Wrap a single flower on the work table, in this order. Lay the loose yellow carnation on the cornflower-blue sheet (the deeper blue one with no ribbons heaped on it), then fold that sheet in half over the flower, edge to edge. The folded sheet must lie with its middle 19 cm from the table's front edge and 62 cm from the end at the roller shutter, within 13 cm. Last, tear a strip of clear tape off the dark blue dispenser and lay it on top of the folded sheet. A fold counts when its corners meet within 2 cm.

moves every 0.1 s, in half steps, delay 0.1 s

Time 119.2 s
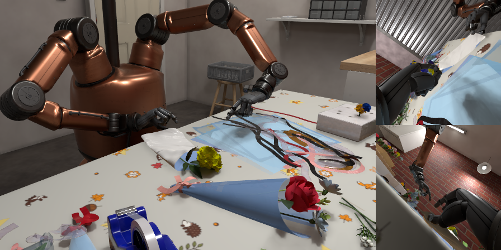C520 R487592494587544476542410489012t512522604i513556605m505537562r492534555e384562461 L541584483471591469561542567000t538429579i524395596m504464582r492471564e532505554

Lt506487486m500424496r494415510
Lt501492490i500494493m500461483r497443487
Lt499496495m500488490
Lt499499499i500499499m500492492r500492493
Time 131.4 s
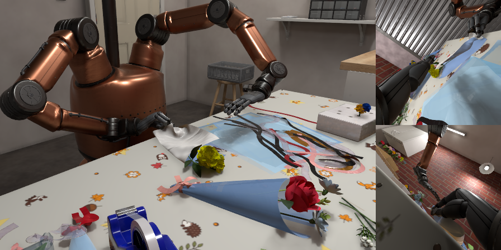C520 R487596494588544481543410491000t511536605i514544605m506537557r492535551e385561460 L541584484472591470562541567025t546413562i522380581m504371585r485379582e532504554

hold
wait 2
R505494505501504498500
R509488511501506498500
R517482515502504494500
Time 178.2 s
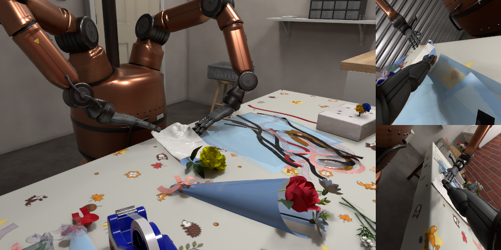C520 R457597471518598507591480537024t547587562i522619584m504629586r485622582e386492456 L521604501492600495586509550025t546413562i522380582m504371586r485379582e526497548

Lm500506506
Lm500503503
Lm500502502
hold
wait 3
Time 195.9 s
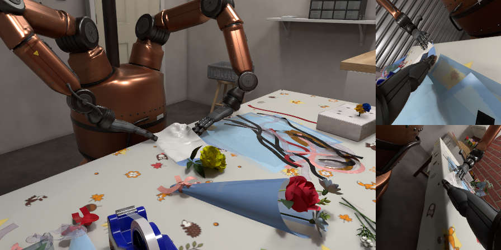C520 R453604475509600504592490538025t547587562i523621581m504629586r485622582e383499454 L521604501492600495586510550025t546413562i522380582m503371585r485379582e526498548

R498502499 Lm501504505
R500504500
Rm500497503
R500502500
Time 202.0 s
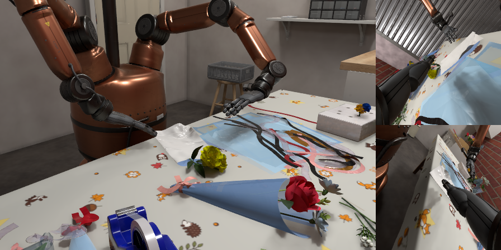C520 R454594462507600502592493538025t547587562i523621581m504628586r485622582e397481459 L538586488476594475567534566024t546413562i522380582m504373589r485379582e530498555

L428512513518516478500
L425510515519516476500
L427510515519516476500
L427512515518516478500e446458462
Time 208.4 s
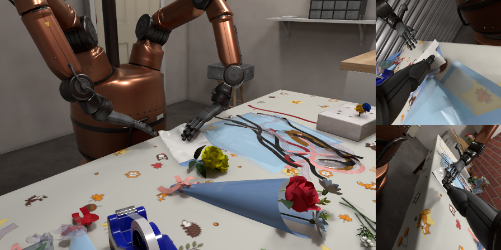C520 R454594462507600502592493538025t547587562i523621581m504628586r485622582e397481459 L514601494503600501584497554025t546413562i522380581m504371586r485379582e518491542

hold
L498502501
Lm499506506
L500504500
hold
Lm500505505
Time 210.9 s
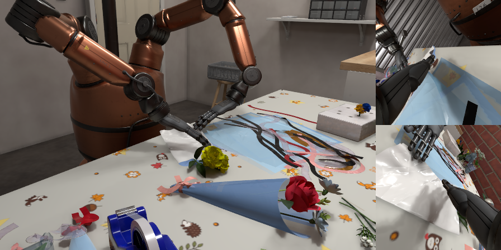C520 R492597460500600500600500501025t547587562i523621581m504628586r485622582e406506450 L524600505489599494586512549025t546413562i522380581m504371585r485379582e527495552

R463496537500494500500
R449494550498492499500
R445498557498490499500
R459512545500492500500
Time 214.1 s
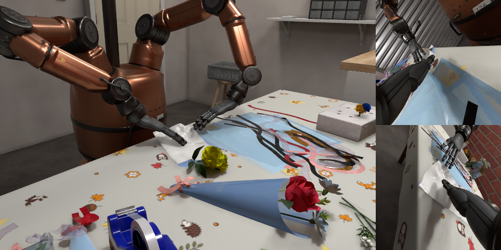C520 R475602473502600500600498509025t547587562i523621581m504629586r485622582e388515450 L524600505489599494586512549025t546413562i522380581m504371585r485379582e527495552

R501484498501502504500
R504470495
R516466486499502502500m500502498
R539480465499506502500m500504495
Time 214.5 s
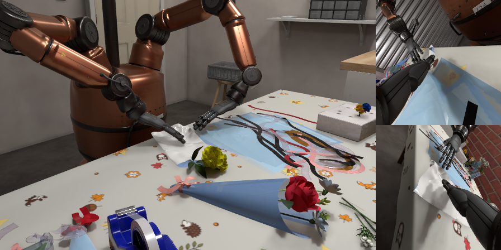C520 R475598472500600500600500508022t547587562i523621581m503624591r485622582e391507450 L524600505489599494586512549025t546413562i522380581m504371585r485379582e527495552

R555494453501510502500m501504495
R552500454501510502500
R542500462500508500500
R531500471
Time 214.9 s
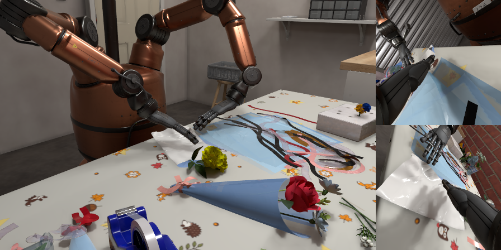C520 R485596464499600500600501503024t547587562i523621581m504628586r485622582e400504450 L524600505489599494586512549025t546413562i522380581m504371585r485379582e527495552

R520500481500504500500m500501500
hold
hold
R500500500m500500499
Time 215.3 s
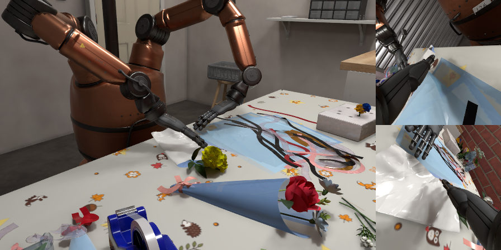C520 R490596459499600501600501500025t547587562i523621581m504630585r485622582e404504450 L524600505489599494586512549025t546413562i522380581m504371585r485379582e527495552

Rm500501498
R500502500498498499500 L496502499
R498510499498494499500m500501498 L483508495498500501500
R499520498499490498500 L475512491497500503500
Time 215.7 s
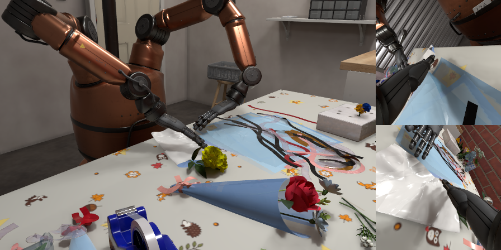C520 R490597459499600500600501500025t547587562i523621581m504628587r485622582e404504450 L523600505489599494586512549025t546413562i522380581m504371585r485379582e527495552

R499522498501492498500 L481516493
R501518498500496500500 L488518497
R500516500500498500500 L492514500
R500512500 L496510499
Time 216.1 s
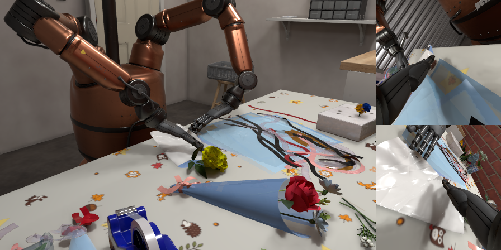C520 R490601458500600500600500506024t547587562i523621581m504628587r485622582e406507449 L519604503488599493586514549025t546413562i522380581m504371585r485379582e528498551

L500506500
Rm500501498
Rm499501498
Rm499501497
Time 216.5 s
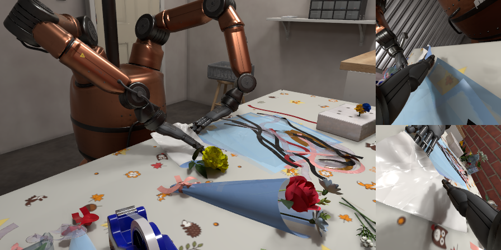C520 R490602458501600500600499506025t547587562i523621581m504630585r485622582e405508449 L519605503488599493586514549025t546413562i522380581m504371585r485379582e528498550

Rm499501497
Rm499501497 L500500500
Rm499501497 L500502500
Rm500500497
Rm500501496 L500502500
L500504500
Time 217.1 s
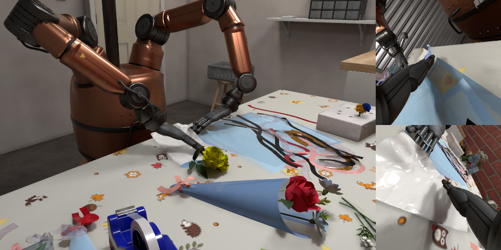C520 R490603458501600500600499506026t547587562i523621581m504631582r485622582e406508449 L519605503488599493586514549025t546413562i522380581m504370585r485379582e528499550

Rm500499501 Lm500501502
Rm500498504
Rm500498505 L498502499m500503503
Rm500499503 Lm500502502
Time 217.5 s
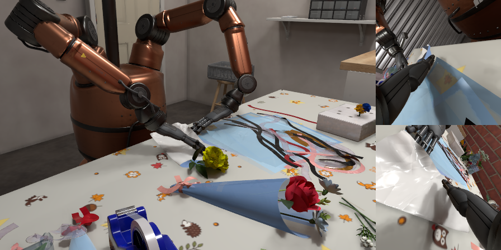C520 R490603458500600500600500506026t547587562i523621581m504631582r485622582e406508449 L519605503488599493586514549026t546413562i522380581m504369584r485378582e528499550

Rm500497504
Lm500503504
Rm500497504 Lm500504504
Rm500497504
Rm500496504 L500502500m500504504
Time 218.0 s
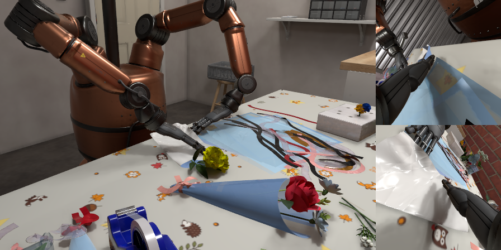C520 R490602458501600500600499506026t547587562i523621581m504631584r485622582e406508449 L519605503487599493586515549026t546413562i522380581m504370584r485378582e528499550

Rm500497503
Rm500496504 L502504501
Rm500496505 Lm500504505
Rm500495505
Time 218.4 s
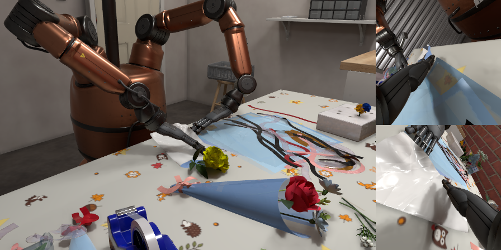C520 R490602458501600500600499506026t547587562i523621581m504630584r485622582e406508449 L519606503487599493586515549026t546413562i522380581m504370584r485378582e528500550

hold
Rm500495505 L500504500501500498500m500506506
Lm500506507
Rm500495505
R501502498
R504502495m500495506 Lm500507507
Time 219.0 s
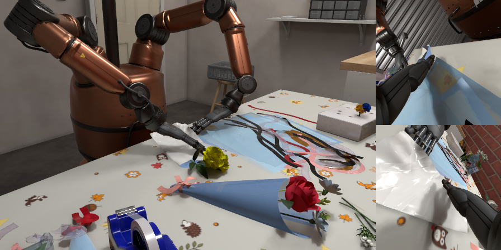C520 R490602458501600500600499506025t547587562i523621581m504629585r485622582e406508449 L519606503487599492586515549026t546413562i522380581m504370584r485378582e529500551

R504504493
R506504493 Lm500507507
R506502493
R506502493m498496505
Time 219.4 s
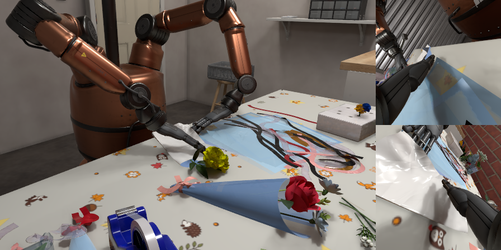C520 R491602457502600500600498506025t547587562i523621581m505629586r485622582e408507449 L518606503487599492586516549025t546413562i522380581m503371585r485378582e529500551

R507504491 Lm501507508
R504504493m497496504
R504502495m497496504
hold
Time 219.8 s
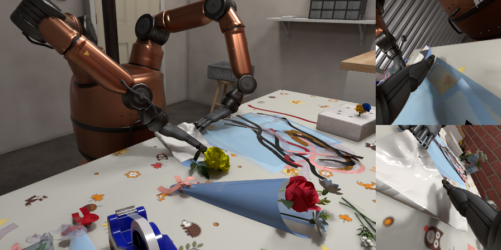C520 R492602456501600500600499506025t547587562i523621581m505629586r485622582e410505450 L519606503487599492586516549025t546413562i522380581m504370585r485378582e529500551

hold
Rm497497503
R500502500 L500500500500500500500
L500498500
L501496502503500497500m500506506
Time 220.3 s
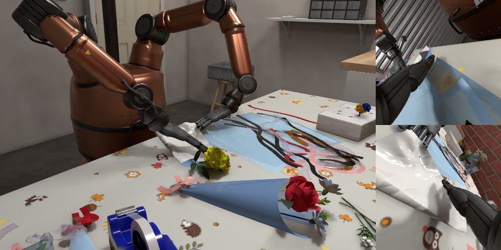C520 R493602455501600500600499506025t547587562i523621581m503628586r485622582e411505450 L518605503486599491586517549025t546413562i522380581m504371586r485378582e529500551

Rm499497503 L503492503504500495500m500506506
L505490504
L511490505m501504503
L518492509m501501501
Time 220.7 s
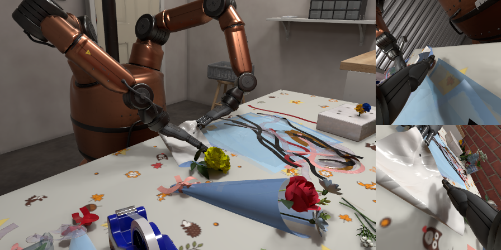C520 R493602455501600500600499506025t547587562i523621581m503628586r485622582e411505450 L519604503487599492586515549023t546413562i522380581m503375590r485378582e528498551

Rm500498502 L528492512m501499499
L535492516m500495495
L541490517m500495495
L539484517
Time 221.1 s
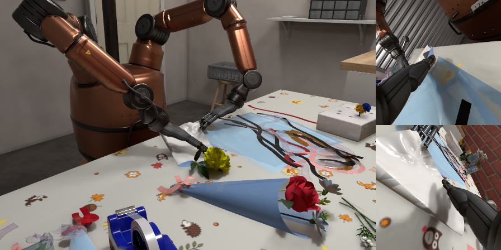C520 R493602455501600500600499506025t547587562i523621581m503629586r485622582e411505450 L526602506488599493586514549023t546413562i522380581m504374589r486378582e530498554

L521468508501500498500
Rm500498503 L497452495503500497500
L474454482506500493500
L454468471507500489500e461454475
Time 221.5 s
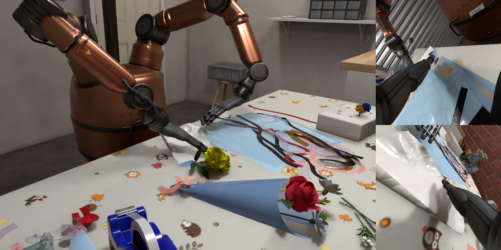C520 R493602455501600500600499506025t547587562i523621581m503629586r485622582e411505450 L529594507490599494586512549025t546413562i522380581m504371586r485378582e527490555

L450482470505500489500e462466471
Rm501497503 L461488475504500493500
L477494485503500497500
hold
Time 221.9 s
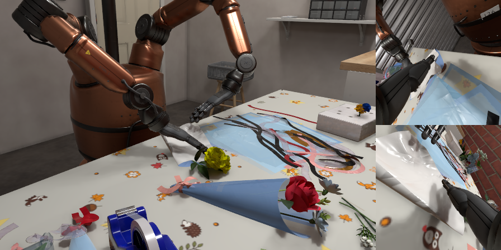C520 R493602455501600500600499506025t547587562i523621581m503629586r485622582e411505450 L520590501496600498587505549025t546413562i522380581m504371586r486378582e521485551

L498498499
hold
Rm500497502
L489506495500504500500
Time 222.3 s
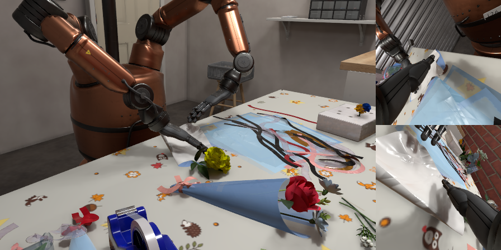C520 R493602455501600500600499506025t547587562i523621581m504629586r485622582e411505450 L519590501496600498587504549025t546413562i522380581m504371586r486378582e521484550

L472516488499510504500
Rm500498503 L456524480496514507500
L449530475496518507500
R500502500 L454534479496516507500
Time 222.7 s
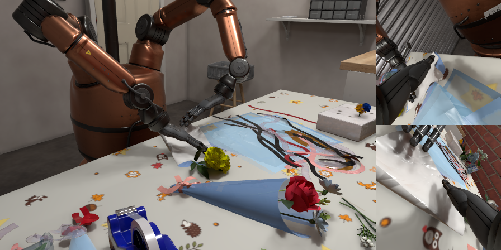C520 R493602455501600500600499506025t547587562i523621581m504629585r485622582e411505450 L510595497492600497591508540025t546413562i522380581m504371586r486378582e520490546

L469536485496508505500
L483532493
R499500502 L488524497499500502500
L491516495
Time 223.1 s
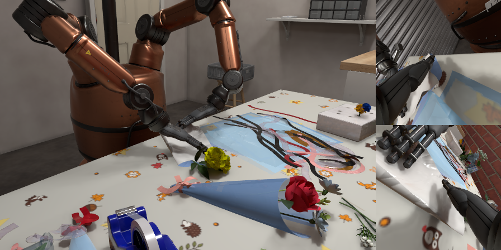C520 R493602455501600500600499506025t547587562i523621581m504629585r485622582e411505450 L505601495489599496592511537025t546413562i522380581m504371586r486378582e521495543

R499502502 L489510495
L483504493
L479500492
L478502490498500501500e491500489
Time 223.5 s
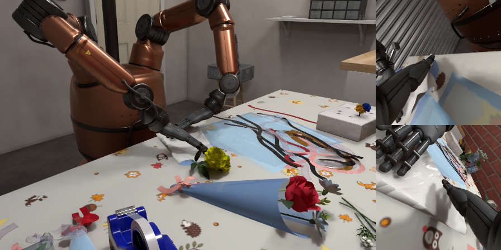C520 R493602455501600500600499506025t547587562i523621581m503629585r485622582e411505450 L502603493489599496592512537025t546413562i522380581m504371586r486378582e520497541

L478502490497500503500e492504490
L479502492499500504500
R500502500m501497504 L481504493499500504500
L483504493499500504500
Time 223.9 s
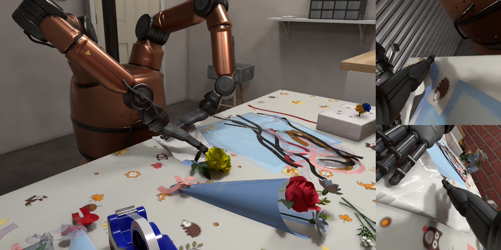C520 R493602455501600500600499506025t547587562i523621581m504629585r485622582e411505450 L497604491486599494592515537025t546413562i522380581m504371586r486378582e519498540

L485504494499500504500
L489506495499500504500m499500499
Rm500497503 L493508496497500503500
L496506499497500503500
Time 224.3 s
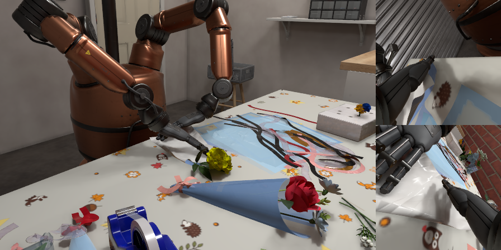C520 R493602455501600500600499506025t547587562i523621581m504629586r485622582e411505450 L495605490484598493591518536025t546413562i522380581m503371585r486378582e520501539

L498504499
Rm499496503 L500504500
Lm501500501
Lm501501502
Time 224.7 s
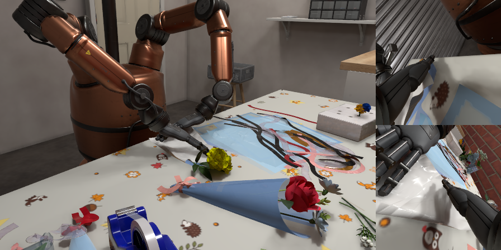C520 R493602455501600500600499506025t547587562i523621581m504629585r485622582e411505450 L494606490482598493591519536025t546413562i522380581m503370584r486378582e520502539

Rm500497504
Rm500496505
Rm500497504 Lm501502503
hold
Lm501503503
hold
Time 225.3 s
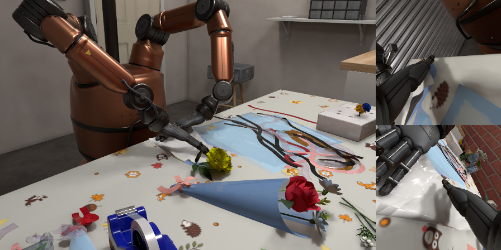C520 R493602455501600500600499506025t547587562i523621581m504629586r485622582e411505450 L494606490482598493591519536025t546413562i522380581m504370585r486378582e520502539

hold
L500502500
hold
Rm499497504 L500504500m500503503
hold
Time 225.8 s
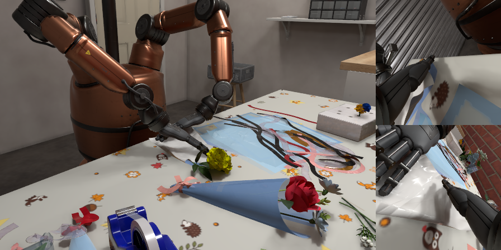C520 R493602455501600500600499506025t547587562i523621581m504629586r485622582e411505450 L494606490482598492591519536025t546413562i522380581m504370584r486378582e520502539

Lm500504504
Lm501504505
Rm499497503
Lm501505505
R499502502 Lm500505506
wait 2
Rm500497503
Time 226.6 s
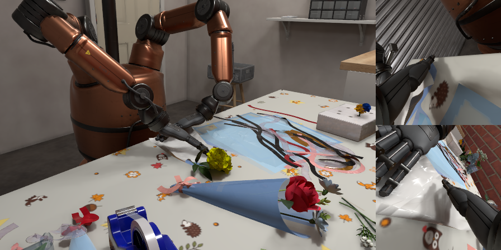C520 R493602455501600500600499506025t547587562i523621581m503629586r485622582e411505450 L494606490482598492591520536025t546413562i522380581m504370585r486378582e521502539

L500504500m500506506
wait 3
Rm501497503 Lm500506507
L501502502
Lm500507507
L500504500
Lm501507507
R500502500 L502502501
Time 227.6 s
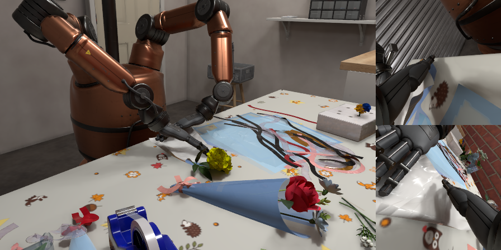C520 R493602455501600500600499506025t547587562i523621581m503629585r485622582e411505450 L494606490482598492591520536025t546413562i522380581m504371585r486378582e521502539

hold
Lm501507508
hold
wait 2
Lm500507507
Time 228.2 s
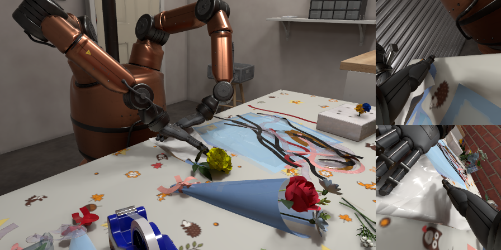C520 R493602455501600500600499506025t547587562i523621581m504629585r485622582e411505450 L494606490481598492591520536025t546413562i522380581m504371586r486378582e521502540

hold
L500496500
L500484500
Rm500497504 L500468500
L504452501m500501501
R499494502 L518438503499496502500m500495495
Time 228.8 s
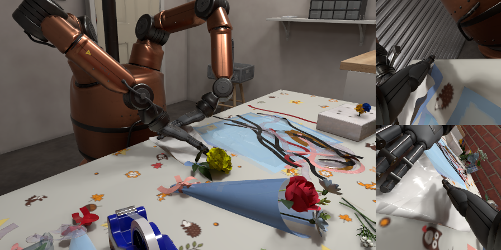C520 R493602455501600500600499506025t547587562i523621581m504629585r485622582e411505450 L494602490482598493591519536022t546413562i522380581m504377592r486378582e520499540

R499482502 L538434504499490504500m500494494
R499464502 L562452507496482507500
R494450500m500501498 L585472509495476509500e529498539
R465452499500498500500m500502497e469450514 L592480511495476511500e530508535
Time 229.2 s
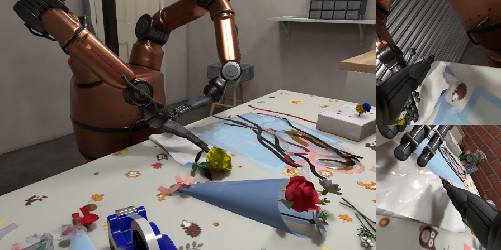C520 R492596455500600500600500506024t547587562i523621581m504626589r485622582e413495453 L505589491480597489586523545025t546413562i522380581m504372586r486378582e524491549

R435460496501496498500m500503497 L593480509493476511500
R410476496501494496500 L592482505493474511500
R404492496501492496500 L589486500493476511500
R402498496501492496500 L587492487493478511500
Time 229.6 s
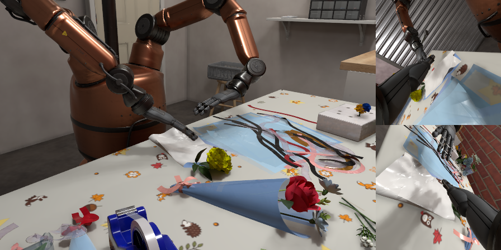C520 R480589454502600500600498508025t547587562i523621581m504629585r485622582e397493454 L523585492475595481576531558025t546413562i522380581m504371586r486378582e529493555

R406498495501492496500 L579498478492480508500
R424498496501494498500 L562500478492484506500
R445498497501496498500 L546500484495488505500
R474498497 L523500492
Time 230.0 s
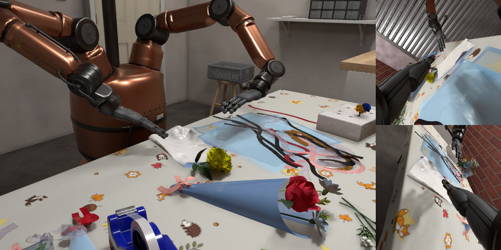C520 R459589454504600501599495514025t547587562i523621581m504629586r485622582e368502459 L541584487472591471563540566025t546413562i522380581m504371586r486378582e534505558

R492500498 L507500498
hold
hold
Ri500499500
Rt510492505i499495505m500497502
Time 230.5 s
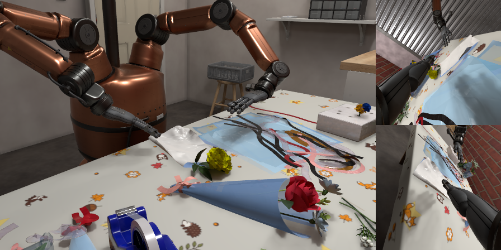C520 R456589453505600501599495515025t547587562i523621581m504629586r485622582e367503460 L543584486472591470562541567025t546413562i522380581m504371586r486378582e534505558

Rt519470519i497486513m499489509r501495505
Rt510445534i496476519m499476516r502486512
Rt479427537i496476516m500467515r503480515
Rt454431524i498482510m500475510r503480512
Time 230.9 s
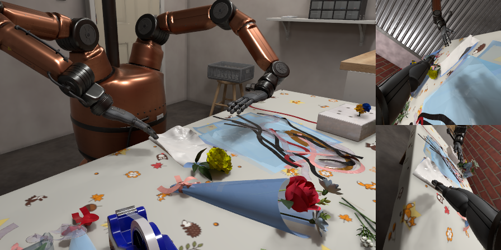C520 R456589453505600501599495514045t563549588i519602598m503611599r487612591e367503460 L543584486472591470562541567025t546413562i522380581m504371586r486378582e534505558

Rt458455509i499491504m500485503r502485507
Rt476476499r501489505
Rt491490497
Rt493496498
